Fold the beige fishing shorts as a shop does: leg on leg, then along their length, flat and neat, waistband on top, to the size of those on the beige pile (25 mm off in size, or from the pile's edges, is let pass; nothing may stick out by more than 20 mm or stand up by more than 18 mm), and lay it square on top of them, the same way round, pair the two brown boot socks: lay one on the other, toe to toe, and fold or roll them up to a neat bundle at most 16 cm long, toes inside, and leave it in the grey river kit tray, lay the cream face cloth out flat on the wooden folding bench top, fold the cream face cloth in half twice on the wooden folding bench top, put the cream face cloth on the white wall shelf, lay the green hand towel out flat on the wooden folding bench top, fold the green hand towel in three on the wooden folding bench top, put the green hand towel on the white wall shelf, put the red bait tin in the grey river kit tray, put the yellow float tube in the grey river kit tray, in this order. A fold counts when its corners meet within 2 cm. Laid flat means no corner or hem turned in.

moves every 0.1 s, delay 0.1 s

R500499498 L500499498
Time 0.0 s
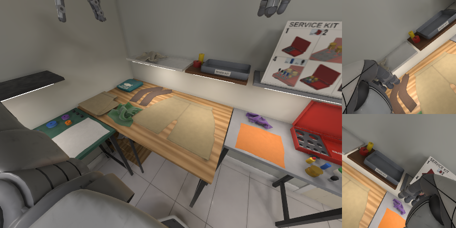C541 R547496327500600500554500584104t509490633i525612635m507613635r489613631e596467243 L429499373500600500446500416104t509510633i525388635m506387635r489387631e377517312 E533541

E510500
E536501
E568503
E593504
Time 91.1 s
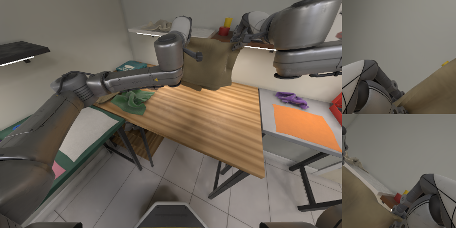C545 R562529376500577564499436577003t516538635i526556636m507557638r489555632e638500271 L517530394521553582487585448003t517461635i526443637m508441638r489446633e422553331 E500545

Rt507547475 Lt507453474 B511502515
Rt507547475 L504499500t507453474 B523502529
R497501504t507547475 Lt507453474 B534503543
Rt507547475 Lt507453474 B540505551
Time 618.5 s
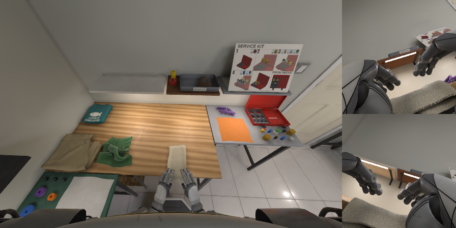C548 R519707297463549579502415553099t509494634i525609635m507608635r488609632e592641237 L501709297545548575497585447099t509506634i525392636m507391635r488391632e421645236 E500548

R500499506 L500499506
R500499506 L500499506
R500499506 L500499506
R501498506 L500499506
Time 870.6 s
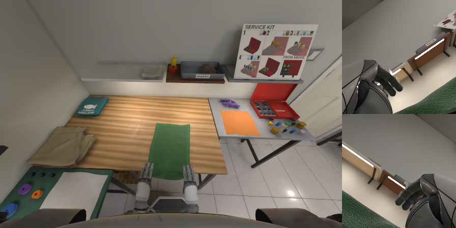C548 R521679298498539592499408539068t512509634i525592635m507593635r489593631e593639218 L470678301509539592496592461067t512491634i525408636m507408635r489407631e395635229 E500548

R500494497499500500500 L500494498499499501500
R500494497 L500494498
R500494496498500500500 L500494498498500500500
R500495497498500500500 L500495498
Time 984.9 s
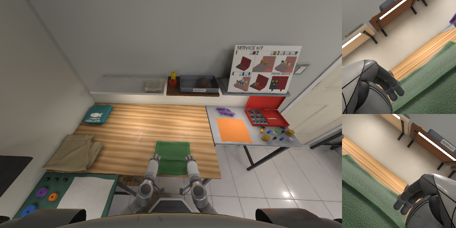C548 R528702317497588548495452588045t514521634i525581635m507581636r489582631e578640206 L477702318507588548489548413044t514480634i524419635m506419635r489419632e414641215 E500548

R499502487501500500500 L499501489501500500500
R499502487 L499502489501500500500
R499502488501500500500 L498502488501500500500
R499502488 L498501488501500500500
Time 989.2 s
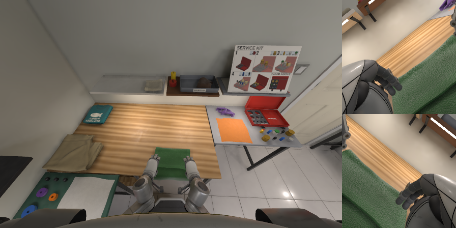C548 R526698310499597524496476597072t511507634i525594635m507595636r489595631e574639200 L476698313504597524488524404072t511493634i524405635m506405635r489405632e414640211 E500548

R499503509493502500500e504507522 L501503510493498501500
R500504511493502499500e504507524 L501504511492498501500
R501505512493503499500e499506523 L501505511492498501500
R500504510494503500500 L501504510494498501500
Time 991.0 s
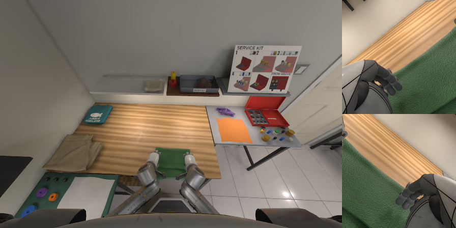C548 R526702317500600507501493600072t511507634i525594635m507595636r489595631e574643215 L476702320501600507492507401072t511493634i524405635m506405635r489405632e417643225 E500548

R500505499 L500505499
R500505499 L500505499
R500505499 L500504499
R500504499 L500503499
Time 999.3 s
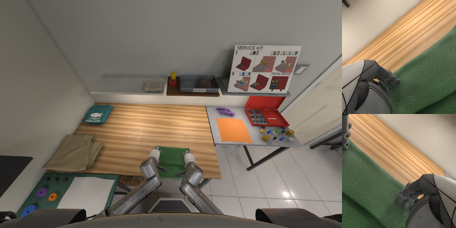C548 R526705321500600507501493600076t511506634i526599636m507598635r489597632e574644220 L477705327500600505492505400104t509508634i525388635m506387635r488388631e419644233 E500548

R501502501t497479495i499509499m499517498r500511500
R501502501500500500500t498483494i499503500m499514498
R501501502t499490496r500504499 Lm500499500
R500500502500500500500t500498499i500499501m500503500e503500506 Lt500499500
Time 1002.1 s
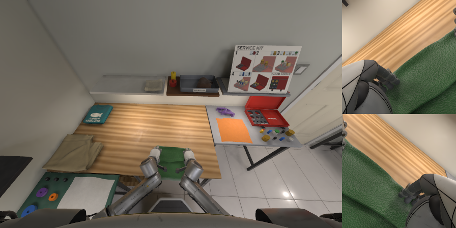C548 R526705325500600505501495600104t508487632i525615634m506612635r489612631e575645225 L477706328500600505492505400103t509507633i524388635m506388635r488388631e419644234 E500548

Ri499497501
Rt501505502
hold
Rt501505501m500501500 Lm501501501
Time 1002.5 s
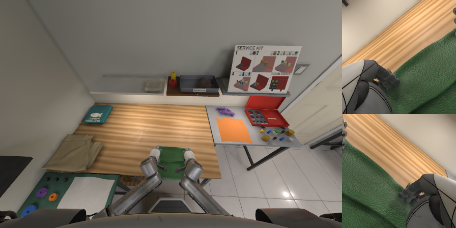C548 R526705325500600505501495600104t509489633i525613634m506612635r489612631e575645225 L477706328500600504492504400103t509507633i524388635m506388635r488388631e419644234 E500548

Rt501505501
Rt501505502i500498501
hold
Lm500501500
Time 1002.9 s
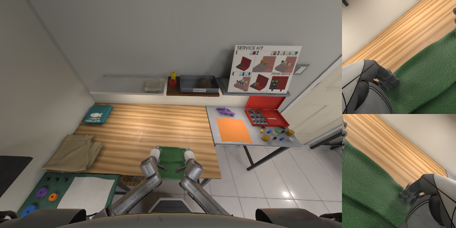C548 R526705325500600505501495600104t509491633i525613635m506612635r489612631e575645225 L477706328500600505492505400103t509507633i525388635m507388636r488388631e419644234 E500548

Rm500500501
R500501499500500500500
R500500499 L500500499501500500500
R500498499502500500500t500503500 L500497499502500499500
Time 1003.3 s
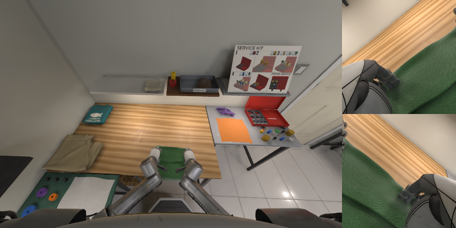C548 R526705325500600505501495600104t509491633i525611635m506612636r489612631e575645225 L477705328500600505492505400103t509507633i524388635m507388636r488388631e419644234 E500548

R500496500503500500500i501501500 L500495499503500499500
R500494500504500500500t500501500 L500493498504500500500
R500492499504500500500i500501500 L500492498504500500500t500502500m500499499
R500491498504500500500t500497500 L500492497504500500500t499503500m500499500
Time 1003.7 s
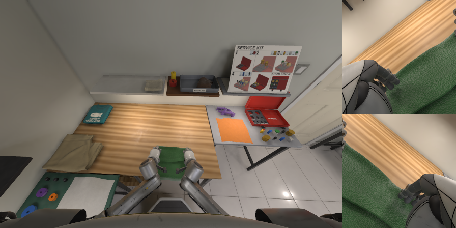C548 R526703325500600509501491600103t509493634i525611635m506612636r489612631e575644223 L477703327501600509492509401101t509506634i524388635m507389636r488388631e419644231 E500548

R500492497504500500500 L500492497504500500500t499503500m500499500
R500492496504500500500i500501500 L500491497504500499500
R500492496504500500500t500499500 L500491497504500499500
R500492497504500500500 L500492496504500500500
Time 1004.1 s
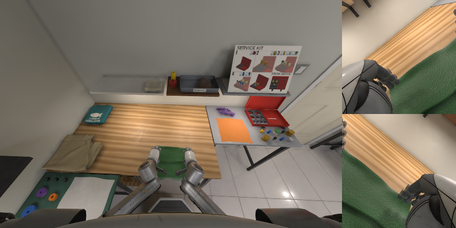C548 R526700324500599514501486599104t509491633i525611635m506612636r489612631e575644220 L477700327502599515492515401104t509509633i524388635m507388635r488388631e418644228 E500548

R500493497503500500500 L500493497503500500500
R500495498 L500496498
R500498499501500500500 L500498499501500500500
Le497500502
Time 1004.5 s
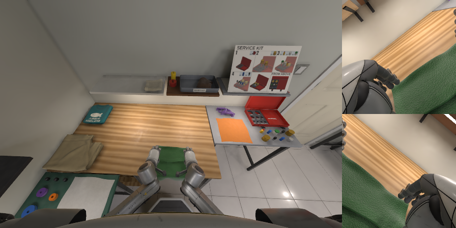C548 R526698324501598518501482598104t509490633i525612635m506612636r489612631e575644218 L477698326502598518492518402104t509509633i524388635m507388635r488388631e418643226 E500548

L500500499
hold
hold
hold
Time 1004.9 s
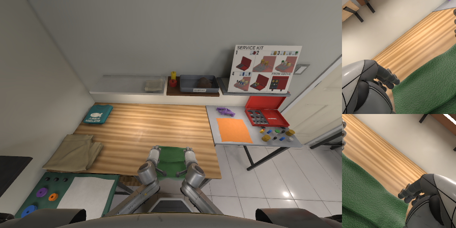C548 R526697324501598518501482598104t509490633i525612635m506612636r489612631e575644217 L477698326502598518492519402104t509509633i524388635m507388635r488388631e417643226 E500548

hold
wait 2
R504497498502499500500i500499500r500498500
R508494496504499500500t501504500i500495500m500496499r500495500
R513492494507499501500t501507500i500492500m500493499r500492500
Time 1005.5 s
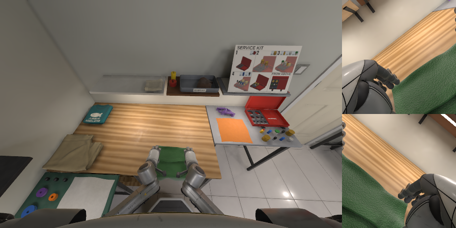C548 R527697323500598520500480598104t509491633i525610635m506612636r489611631e576643217 L477698326502598518492518402104t509509633i524388635m507388635r488388631e417643226 E500548

R516490492509498501500t501509500i500491500m500490500r500490500
R518490492510498500500t501509500i500491500m500490500r500489500e516491480
R519491493510498500500t502510500i500495500m500489500r500494500
R519493493510498501500t501506500i500495500m500495500r500494500
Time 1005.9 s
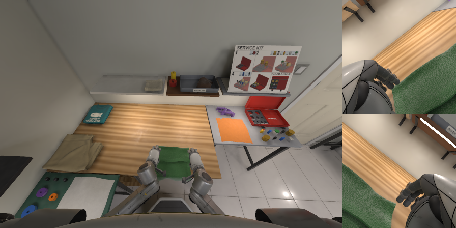C548 R534693321499595532498468595082t511502634i525599635m506600635r489599631e581641210 L477698326502598518492518402104t509509633i524388635m507388635r488388631e417643226 E500548

R519494494510497501500t501506500i500495500m500495500r500496500
R518496494510497500500t500506500m500498500
R519498494510497500500t501519499i500490500m500494499e500493480
R520500494509496501500t500500501i500499500m500498500e506492485
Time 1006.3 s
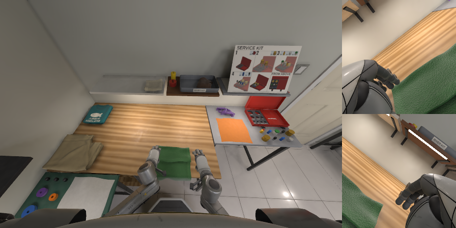C548 R542690320498589545495455589067t512510634i525593635m506594635r489594631e584637201 L477698326502598518492518402104t509509633i524388635m507388635r488388631e417643226 E500548

R520502494508496502500t499496500e523491495
R520503494507495502500e544487508
R521502496507495502500
R522501497507495502500
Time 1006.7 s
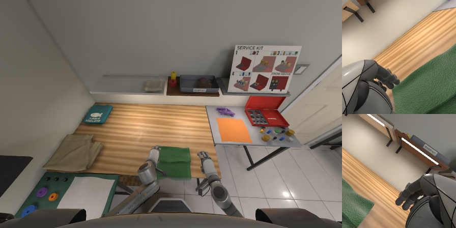C548 R551691318493582556490443582067t512510634i525593635m506592635r489594631e599631201 L477698326502598518492519402104t509509633i524388635m507388635r488388631e417643227 E500548

R521502496507494501500
R521502496507494501500
R521502496507495502500
R521503496507495502500
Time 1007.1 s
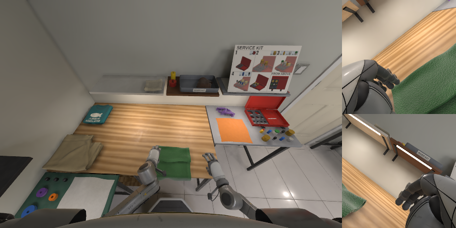C548 R559691317487577563486436575067t512509634i525593635m506592635r489594631e615625210 L477698326502598518492518402104t509509633i524388635m507388635r488388631e417643226 E500548

R520503497507495501500
R516502498505496501500
R511502498504497501500
R506501498502498500500
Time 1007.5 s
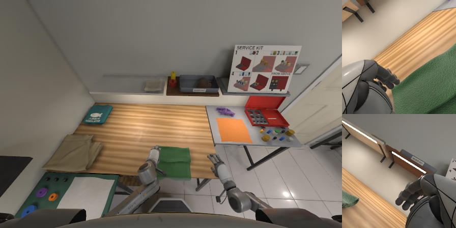C548 R566692316481570569483429568067t512509634i525593635m506592635r489594631e625619218 L477698326502598518492518402104t509509633i524388635m507388635r488388631e417643226 E500548

hold
hold
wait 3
R498499499
hold
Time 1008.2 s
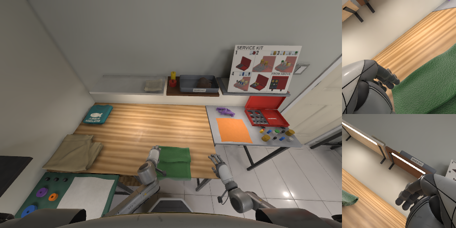C548 R567693316481570569482428567067t512509634i525593635m506592635r489594631e626618220 L477698326502598518492518402104t509509633i524388635m507388635r488388631e417643226 E500548

hold
hold
R495498500499501500500t501504500i500496500m500497500r500496500 Lt500498501i500506501m500503500r500504500
R490497501497502499500t501508500i500493500m500493500r500492500 Lt501494501i500509501m500507500r500507500
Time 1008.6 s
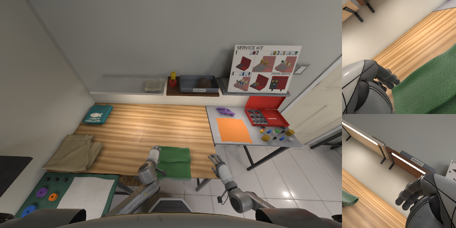C548 R567693316481570569482428567067t512509634i525593635m506592635r489594631e626618220 L477698326502598518492518402104t509509633i524388635m507388635r488388631e417643226 E500548

R485496501496503499500t502511500i500490500m500490500r500490500 L499499498t501491500i500512500m500510500r500510500
R481495501495504499500t502511500i500489500m500489500r500489500e482512481 Lt502490500i500511500m500510500r500510500
R479495501494505499500t502510500i500489500m500489500r500489500e477514478 L499499498t502491500i500510500m500510500r500511500
R479496502493505499500t501509500i500494500m500494500r500490500e472516478 L499499498t501491500i500510500m500511500r500511500
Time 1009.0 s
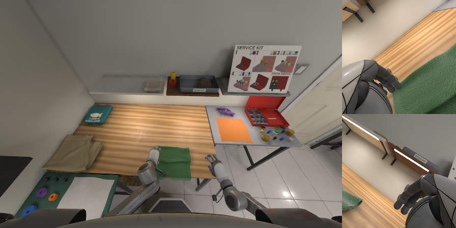C548 R561692317485575565484434573043t514522634i525580635m506580635r489581631e621621215 L477697326502598518492518402081t511498634i524403635m507399635r488400631e417643226 E500548

R480497502494504499500t500508499i500495499m500498499r500494500 L499499498t502490500i500510500m500511500r500511500
R480497502494504498500t499497500i500499500m500499500r500500501 L499500498t502490500i500511500m500511500r500510500
R480497502494505498500t500498500i500497500m500497500r500499500 L499500498t502490500i500511500m500511500r500510500
R480497502494505499500t499500500i500500501m500500501r500499500 L499499497t502490500i500511500m500511500r500511500
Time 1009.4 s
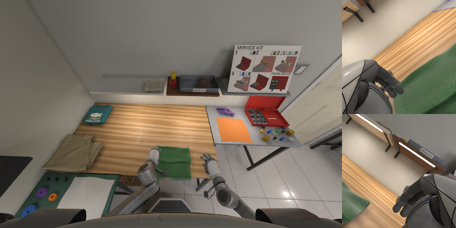C548 R553691318490581558488442580033t515527633i525575635m506576635r489575631e608628206 L477698326502598518492518402055t513486634i524417636m507413636r489414631e417643226 E500548

R481497502494505499500t502519496i499491498m500496499 Lt502490500i500511500m500511500r500511500
R481497503494505499500t500499501i500499500m500499500e432515478 L499499498t502490500i500505500m500507500r500505500
R482497503494505498500t500498501m500498500e451510491 L499500498t501491500i500504500m500505500r500505500
R482498503494504498500e478507504 Lt500497500m500504500
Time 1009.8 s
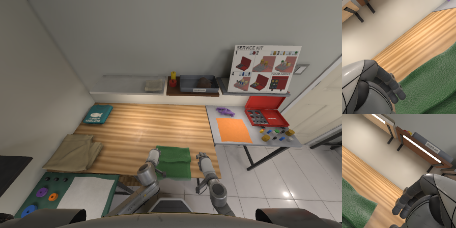C548 R545690319495586550494450586023t516533633i524570635m506573635r489573631e582635196 L477697325502598518492519402031t515474634i524428636m507425636r489425631e417643225 E500548

R483501503493503499500 Lm500501500r500503500
R483503503491503499500 L501500498t500493498i500505499m500503499
R483504503490502499500 L501500498499500500500t500499500i501500500m500501500
R483505503490502499500 L500501498t500497499i500501499m500502499
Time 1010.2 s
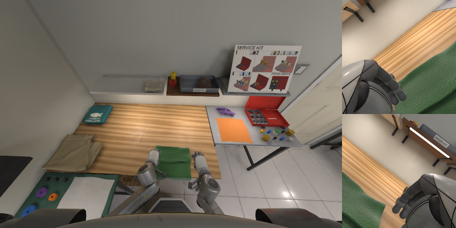C548 R538691320498592540497460592028t515529634i525573635m506573635r489573631e578638200 L477698324502598518492518402022t515469633i524431635m507429635r489428631e417643225 E500548

R484508503490502499500 L499501498t500502501i500497500m500500501
R484509503490502499500 L499501497m500499500
R483510503491502499500 L500502497
R484510503491502500500 L500502498
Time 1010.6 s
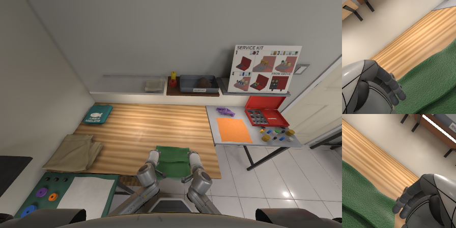C548 R531695321500596526499474596028t515529634i525573635m506573635r489573631e576641208 L477698324502598517492518402025t515470634i525429635m507429635r489428631e417643224 E500548

R488508502492502500500e496505518 L500501498
R492506501494501500500e502503517 L500501498m500501500
R496503500e503501510
hold
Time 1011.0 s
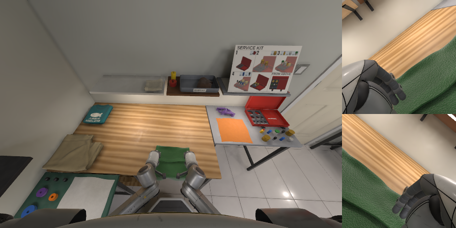C548 R527699322500599517501483599028t515529634i525573635m506573635r489573631e574643215 L477699323502598517492517402025t515470634i525429635m507429635r489428631e417643224 E500548

hold
R500499499
hold
R501499500
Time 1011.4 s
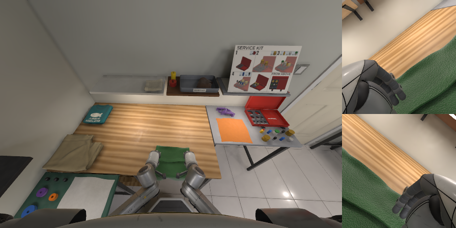C548 R526699322500599517501483599028t515529634i525573635m506573635r489573631e574643216 L477699323502598517492518402025t515470634i525429635m507429635r489428631e417643224 E500548

hold
hold
hold
R500504499 L500503499
R500509499 L500508499
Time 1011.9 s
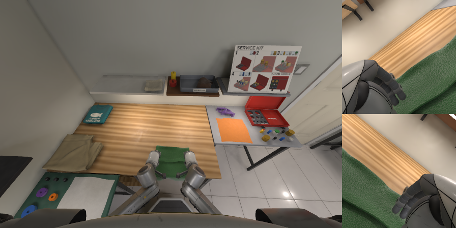C548 R527699322500599517501483599028t515529634i525573635m506573635r489573631e574643216 L477699323502598517492518402025t515470634i525429635m507429635r489428631e417643224 E500548

R500510499 L500510499
R501509499 L500509499
R501506499 L500506499
R500504499 L500504499
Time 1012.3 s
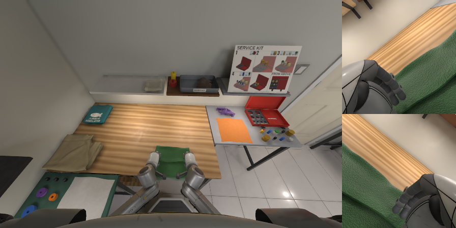C548 R527703322500599516501484599028t515529634i525573635m506573635r489573631e573644216 L477703323502598517492518402025t515470634i525429635m507429635r489428631e418643223 E500548

R500502499e504500503 L500502499
R500502499e507500505 L500502499
R500502499e505500504 L500502499
R500503499e502500502 L501503499
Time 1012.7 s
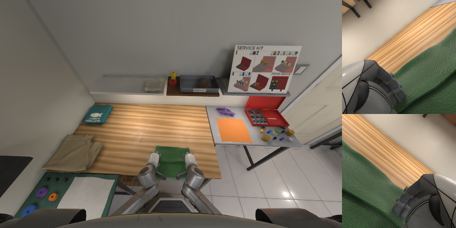C548 R527705322500599517501483599027t515530634i525573635m506573635r489573631e575644218 L476705323502598517492518402024t515470634i525429635m507429635r489428631e419643224 E500548

Rt500498501
L500502500
hold
Rt499497501
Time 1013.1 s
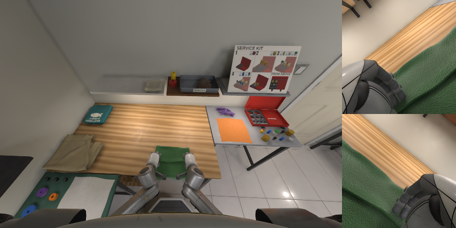C548 R527705322500599516501484599026t515531634i525573635m506573635r489573631e575644218 L477705324502598517492517402024t515469634i525429635m507429635r489428631e419643224 E500548

Rt499496501
R500503501499500500500 L500502500499500500500
R500503501498500500500 L500502500498500500500t500502500
Rt499495501
L501502500t500502501
